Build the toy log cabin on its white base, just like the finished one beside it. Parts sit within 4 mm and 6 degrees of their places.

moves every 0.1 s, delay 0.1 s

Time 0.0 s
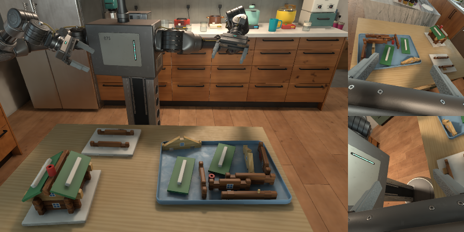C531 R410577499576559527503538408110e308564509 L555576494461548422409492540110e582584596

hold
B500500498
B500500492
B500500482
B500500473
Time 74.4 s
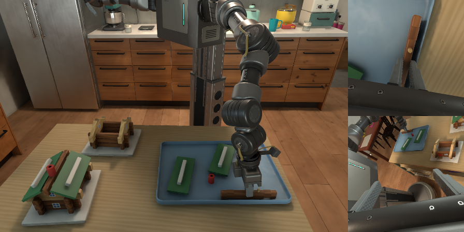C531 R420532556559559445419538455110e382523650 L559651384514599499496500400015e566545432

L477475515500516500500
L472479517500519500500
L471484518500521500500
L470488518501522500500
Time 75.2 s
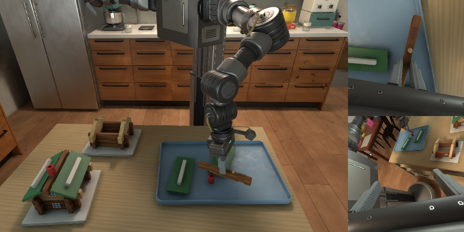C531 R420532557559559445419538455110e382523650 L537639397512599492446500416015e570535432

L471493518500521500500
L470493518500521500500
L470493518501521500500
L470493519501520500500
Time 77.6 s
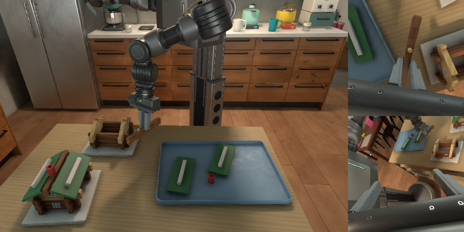C531 R420532557559559445419538455110e382523650 L468624439492599489423500564015e526526433

L471493519500521501500
L472493519500520500500
L471493519500520500500
L471494519500521500500
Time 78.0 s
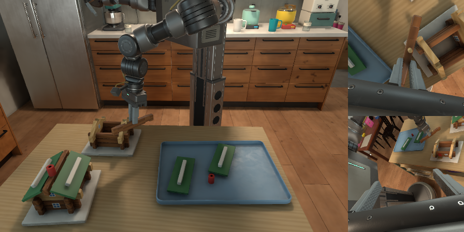C531 R420532557559559445419538455110e382523650 L457621447489599492444500583015e516524437

L470494519500521500500
L471494519500521500500
L471494519500521500500
L471496520500521500500
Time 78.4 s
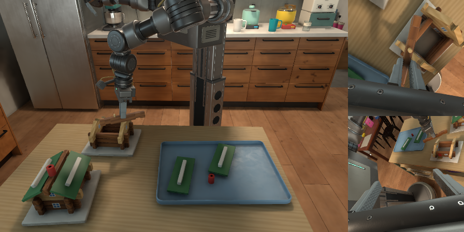C531 R420532557559559445419538455110e382523650 L445619454487599496470500595015e506522442

L472498519500521500500
L472501519500521500500
L473504518500519500500
L479510514500515501500
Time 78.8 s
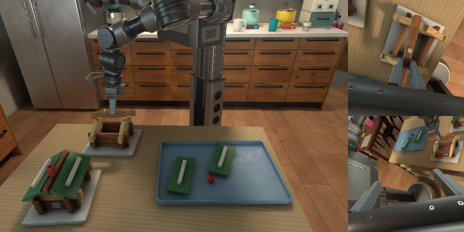C531 R420532557559559445419538455110e382523650 L434619461487599499497500600015e496523448

L486513509500510501500
L494510504
L498504501500502500500
hold
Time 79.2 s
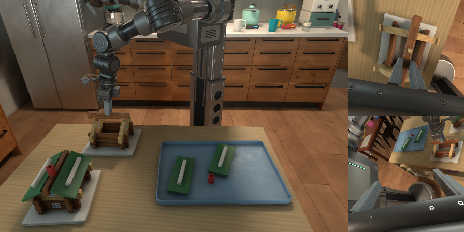C531 R420532557559559445419538455110e382523650 L430623464486599501507500600015e492525450

hold
hold
L501505500
L502510500
L502512500
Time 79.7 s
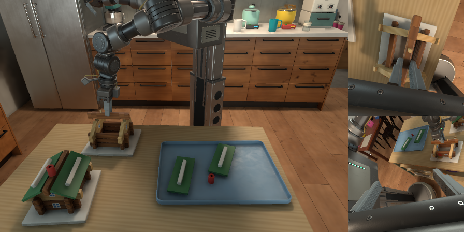C531 R420532557559559445419538455110e382524650 L430624464486599501507500600015e492526450

L500510500
L500509500500501500500
L500508500
L500505500
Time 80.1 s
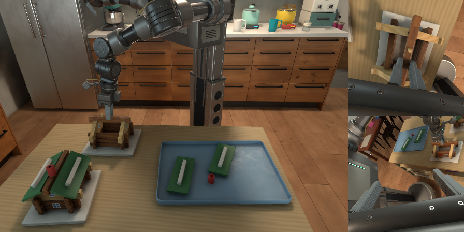C531 R420532557559559445419538455110e382524650 L430629464486599501508500600015e492529451

hold
hold
L500500500500500500518e499497500
L500499500e499495500
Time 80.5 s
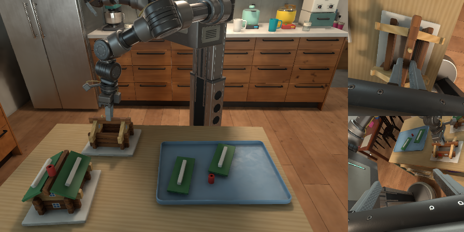C531 R420532557559559445419538455110e382523650 L430629464486599501508500600015e492529451

hold
hold
L501499500
hold
hold
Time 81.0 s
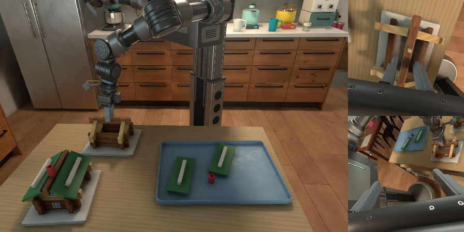C531 R420532557559559445419538455110e382523650 L430629464486599501508500600033e491528451

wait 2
L504491498500498500500
L510483494500495501500
L520480487500489502500
L530486481500484503500
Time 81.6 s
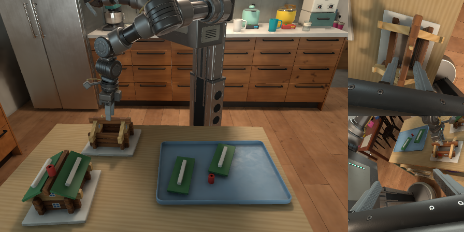C531 R420532557559559445419538455110e382523650 L433625462485599500504501600033e496525448

L536493477500481504500
L536499476500480504500
L536504476500480503500
L535507477499480503500
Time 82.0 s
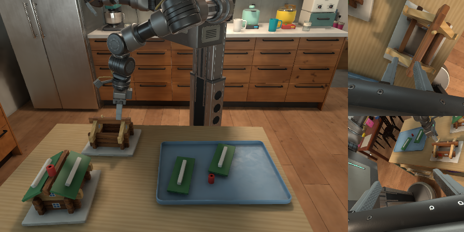C531 R420532556559559445419538455110e382523650 L446622453481598496478500598033e512525439

L536508477499480503500
L537509476499480503500
L537509475499480503500e534504489
L537509475498480503500
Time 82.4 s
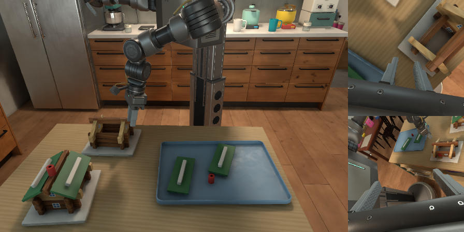C531 R420532557559559445419538455110e382523650 L460626444479597489453500588033e526528433

L536509475498480503500
L536509476497480502500
L537509476497480502500
L537509476497480502500
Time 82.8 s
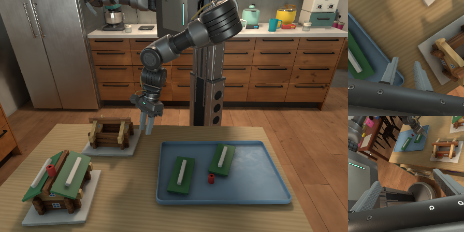C531 R420532557559559445419538455110e382523650 L474629435480596480431500572033e539530431

L538510475497480502500
L537510475497480502500
L537510476497480502500e526504499
L537510476497480502500
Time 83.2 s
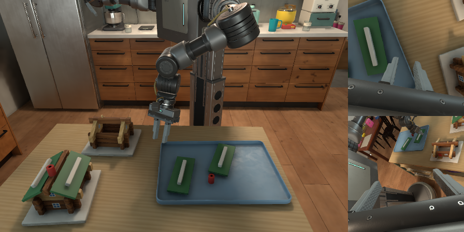C531 R420532557559559445419538455110e382523650 L489633425484594472414500551033e551533430

L536510475497480502500
L535512476497481501500
L528512480497485501500
L520512484498489500500
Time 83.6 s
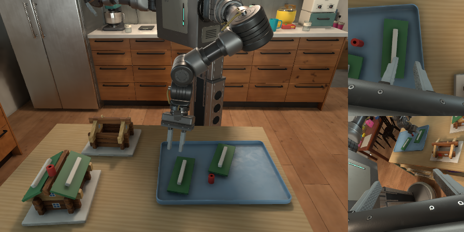C531 R420532557559559445419538455110e382523650 L503637416490593465404500527033e559535430

L510507491
hold
hold
hold
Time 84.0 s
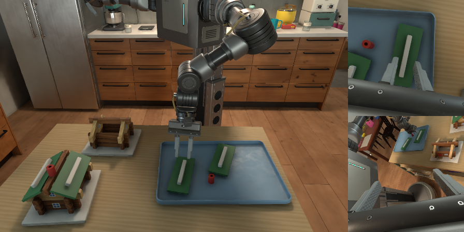C531 R420532557559559445419538455110e382523650 L507640413492593463402500520033e560536431

hold
L499510498
L498521495
L498530493e493519501
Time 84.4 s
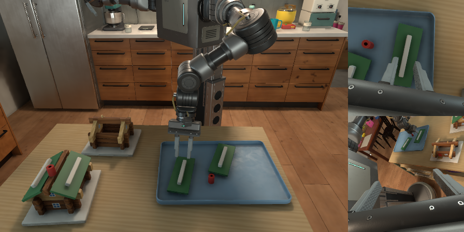C531 R420532557559559445419538455110e382523650 L507642413492592463402500520033e559538431

L498531492e495522502
L499526494e495518502
L500518496e495510501
L500509498
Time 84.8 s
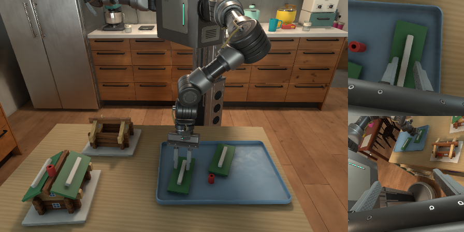C531 R420532556559559445419538455110e382523650 L506653410493593463402500520033e556545431

hold
hold
L500500500500500500467
hold
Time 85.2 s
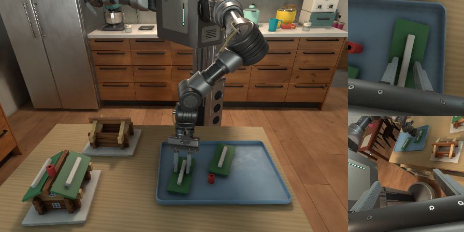C531 R420532557559559445419538455110e382523650 L506654410492592463402500520033e556545431

hold
hold
hold
hold
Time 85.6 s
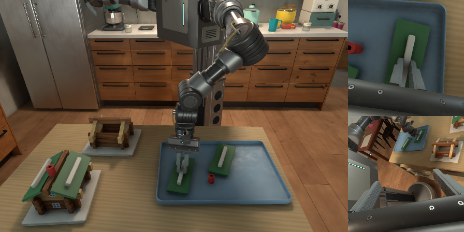C531 R420532557559559445419538455110e382523650 L506655410492592463402500520013e556546431

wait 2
L499488502
L497476504499502499500
L489461511499506498500
L481455519499511496500
L472456527498516495500
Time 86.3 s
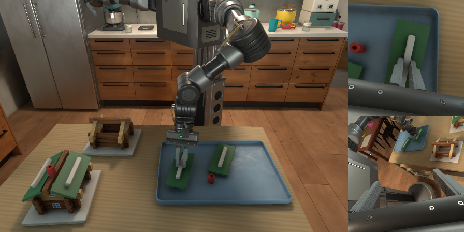C531 R420532556559559445419538455110e382523650 L503645412492592462403502525013e557539431

L467463532497518493500e467480497
L464472534497520493500e458483500
L463477535497520493500e452484503
L464482535496520493500
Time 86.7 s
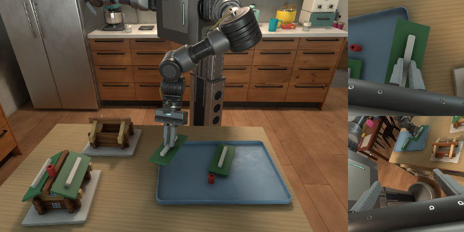C531 R420532557559559445419538455110e382524650 L491631424490592462413511548013e542533430

L464483535495520494500
L464484535495521494500
L464484535495521495500
L463484535495520495500e448484518
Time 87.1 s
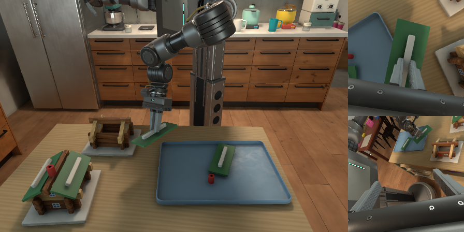C531 R420532557559559445419538455110e382523650 L477625438487590459430521569013e523529434

L463485535494520495500e446477523
L464484534494520496500e446477527
L464484535494520496500e450475530
L464484535494520497500e454477532
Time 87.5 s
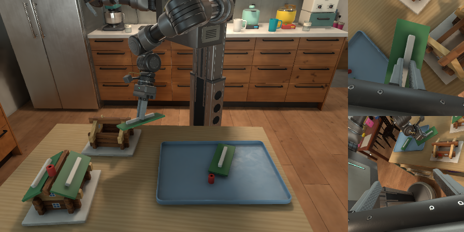C531 R420532557559559445419538455110e382523650 L462619451481588456453531583013e503521444

L463484535493520497500
L464487534493520498500
L463489534493520498500
L463496534493520499500
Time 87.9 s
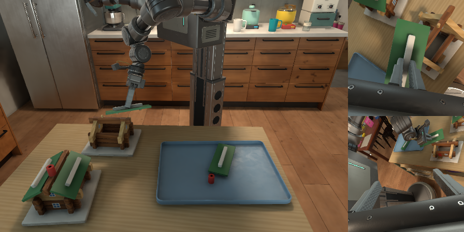C531 R420532557559559445419538455110e382523650 L448613464472585455478540589013e488516456

L463504532493520500500
L467520526494518500500
L472533519495515500500
L483538509496510500500
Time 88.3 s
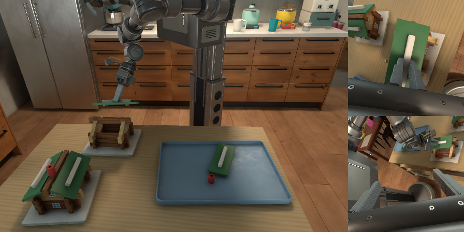C531 R420532557559559445419538455110e382523650 L434617476462581456501548588013e478523464

L492532502498505501500
L499518498
L501507499
hold
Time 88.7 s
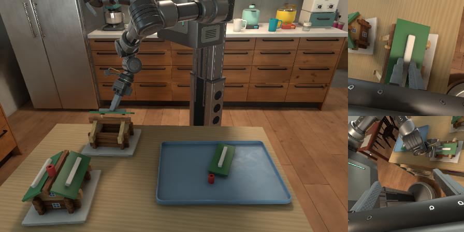C531 R420532556559559445419538455110e382523650 L430627477458580456506550586013e477530465

hold
hold
L500504498
L500508497
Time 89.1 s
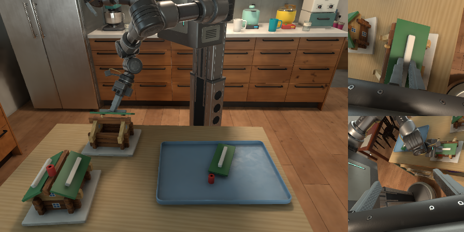C531 R420532557559559445419538455110e382523650 L431627477458580457506550586013e477531465

L501510497
L500508498
L500507498
L500506499
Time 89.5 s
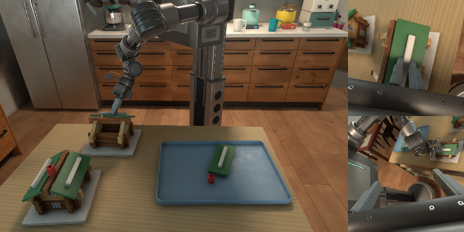C531 R420532557559559445419538455110e382523650 L431631476458580456506550586013e478533464

L500504499
hold
hold
hold
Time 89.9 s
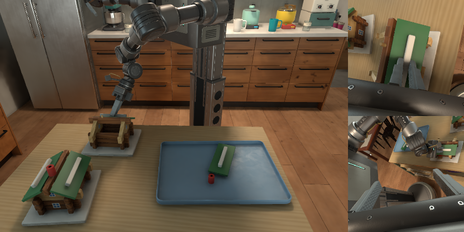C531 R420532557559559445419538455110e382523650 L431632476459580457506550586013e478534464

L500500500500499500518
L500499500
L500499501500500500500
hold
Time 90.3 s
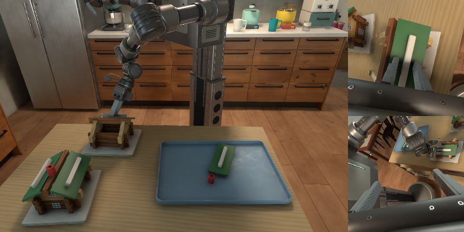C531 R420532557559559445419538455110e382523650 L431632476459580457506550586031e478534464

hold
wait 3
L505489501500499500500
L513480501501497500500
L528474497503493500500
